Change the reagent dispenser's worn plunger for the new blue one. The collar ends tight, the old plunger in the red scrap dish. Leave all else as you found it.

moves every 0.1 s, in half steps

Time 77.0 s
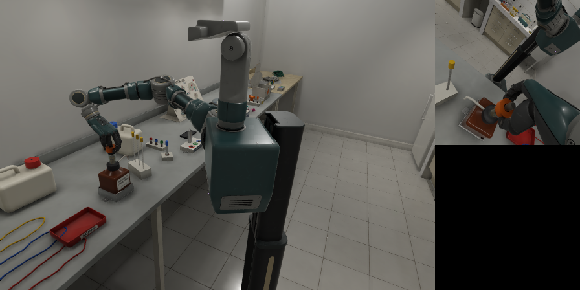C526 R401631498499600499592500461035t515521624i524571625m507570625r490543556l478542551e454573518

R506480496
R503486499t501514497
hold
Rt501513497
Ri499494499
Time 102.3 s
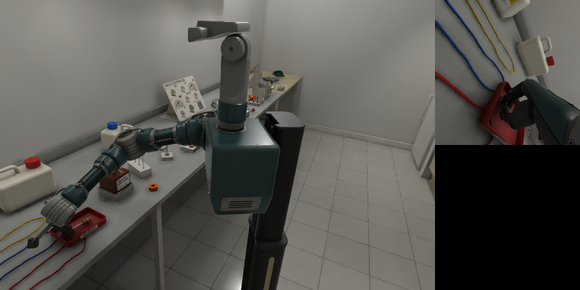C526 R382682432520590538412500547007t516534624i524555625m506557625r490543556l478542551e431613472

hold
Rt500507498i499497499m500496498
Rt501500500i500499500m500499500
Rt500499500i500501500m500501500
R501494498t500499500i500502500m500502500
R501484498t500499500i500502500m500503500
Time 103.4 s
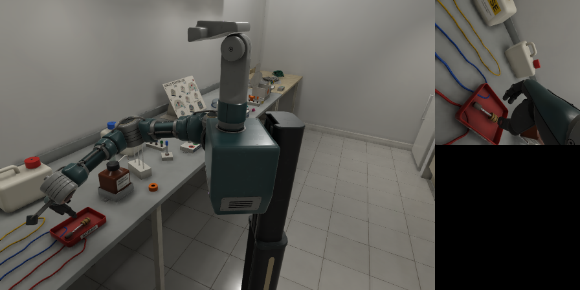C526 R382664434519591537411500546037t515520625i524572626m506573626r490541561l478540555e430604479

R515382534497498501500r500500504l500500503e505414549
R516382536497496501500r500500502l500500502e507386548
R520388547497496501500r500500502e521376551
R526396560497496501500e537398564
R533408575496494500500l501500501
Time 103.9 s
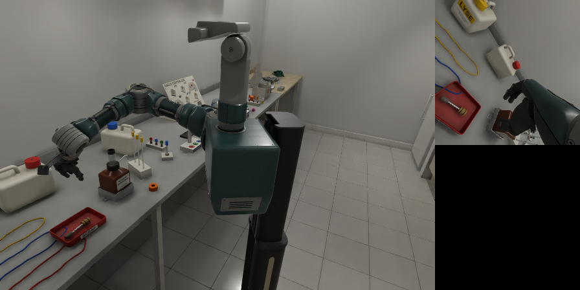C526 R388631449515593535409499542042t515518625i524575626m506575626r490540565l478539559e435576494

R539424588493492502500
R543444598493492502500
R545462605493492502500
R548480609492490503500e611514601
R549492611492490503500
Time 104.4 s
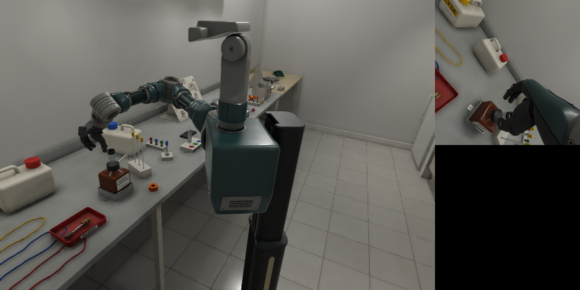C526 R400620477510595529406500534042t515518625i524575626m506575626r490541566l479539559e459574522

R549498611490490503500
R548498613490490503500
R548498615493490502500
R548498613493490502500
R550498614490490503500
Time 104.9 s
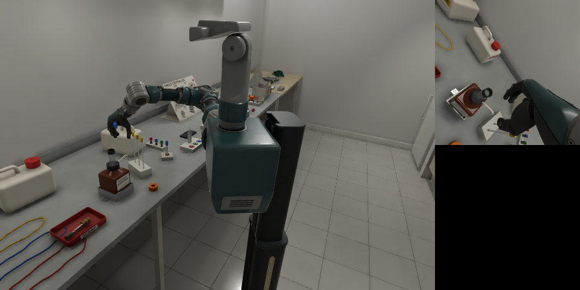C526 R411620505506597522403500525042t515518625i524575626m506575626r490541566l479539559e496586539

R550498614490490503500
R550498614493490502500
R548498613493490502500e590538490
R548500613491490501500e576538487
R546502612491490501500e559532486
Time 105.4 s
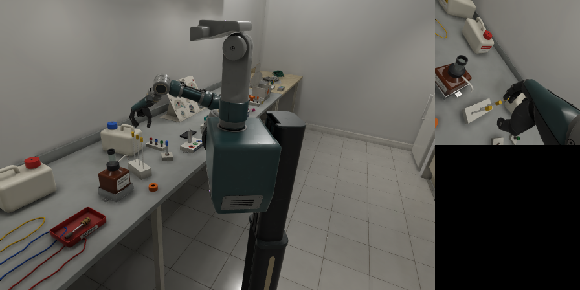C526 R426620540502599512401500515042t515518625i524575626m506575626r490541566l479539559e524596538

R546510612491490501500
R546518612491490501500
R546534608493490502500
R543550600493490502500e511520494
R537564592494492500500
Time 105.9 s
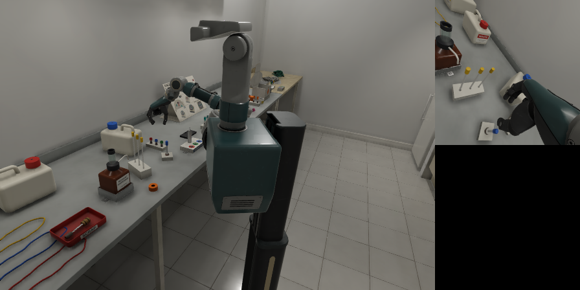C526 R438629569500600503400500506042t515518625i524575626m506575626r490541566l479539559e533601536

R535574582496492500500
R528574565497494501500
R520566547498496499500
R513546528
R507526516500498500500
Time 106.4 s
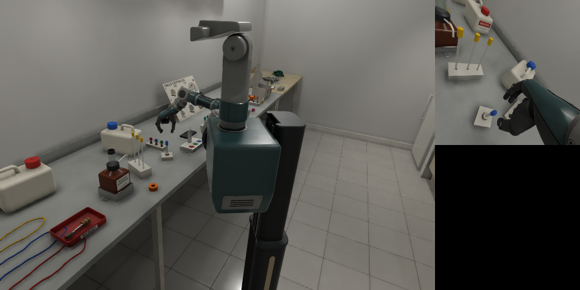C526 R443646583500600500400500502042t515518625i524575626m506575626r490541566l479539559e532604535

R505512504
hold
hold
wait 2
R499504497t500506500i500494500m500494500
R497512497e492510499
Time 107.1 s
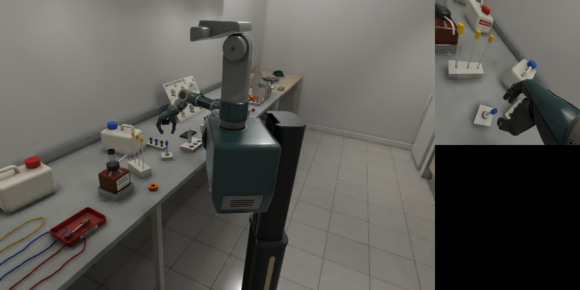C526 R444648584500600500400500501039t515520625i524573626m506574626r490541566l479539559e531604535

R496526499t500505500i500494500m500494500
R496538499i500498499m500498499
R494542498t500507499i500496499m500496499r500500499l500500499
R494542498t500502500i500499500m500499500r500500501l500499500
R499540497i500501500
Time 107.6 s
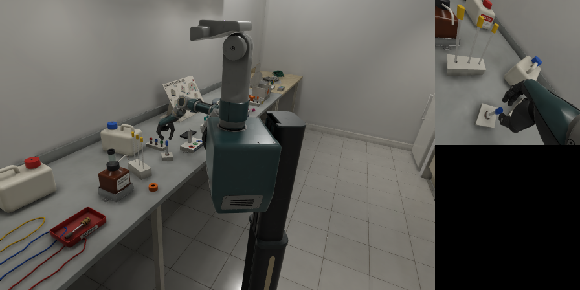C526 R442656584500600500400500501024t515527624i524566625m506567625r490541565l479539559e530606535

R501534496l500500501
R501524496i500501500
R501514498t500499500m500501500
R501506498
hold
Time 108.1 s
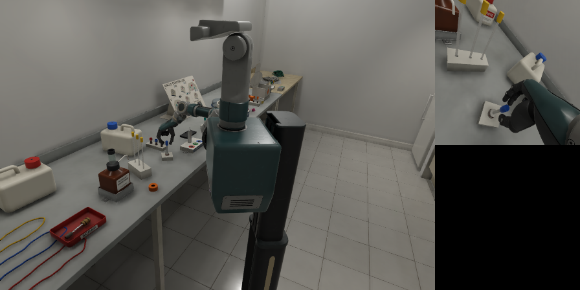C526 R442664584500600500400500501027t515526625i524568625m506568625r490541567l479539560e529608535

hold
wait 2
R501498496t500506500i500496500m500495500
R501498496500498500500
R501498496t500505500i500496500m500495500
Rt500505500i500496500m500495500
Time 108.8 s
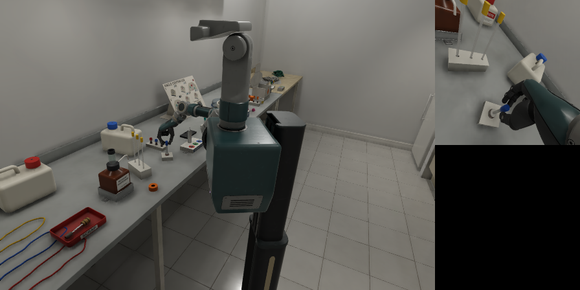C526 R442664584500600500400500500016t515532625i524564625m506562625r490541567l479539560e529608535

Rt500505500i500496500m500495500
R501498496t500505500i500496500m500495500
Rt500505500i500495500m500495500
Rt500500499i500501500m500494500
Rt500505498i500498499m500498499r500500499
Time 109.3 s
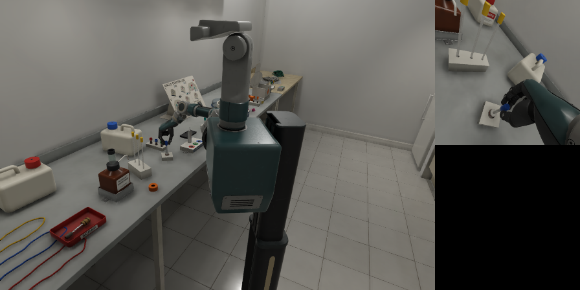C526 R442664584500600500400500500009t515534625i524560626m506556626r490541567l479539560e530608535

Rt501511496i499496498m500497497r500500498l500500498
Rt501514496i499494498m500497497r500500497
Rm500496498r500500497l501500497
Rt501511497r500500497
R500496496m500495498r499500497l501501497
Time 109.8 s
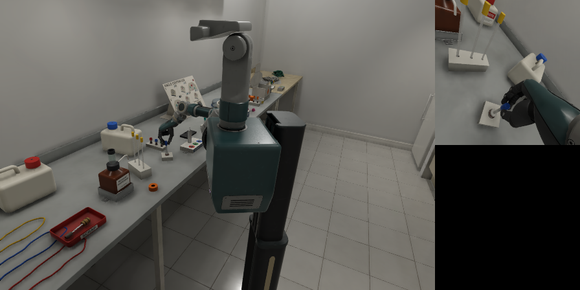C526 R442664584500600500400500500006t515537624i524560625m506556625r491540562l479539556e530608535

R500488496r499500497
R501478498
R501462496t501511496i499493498r500501497l500500498
R497444490
R487422472r500501497l500500498e501488503
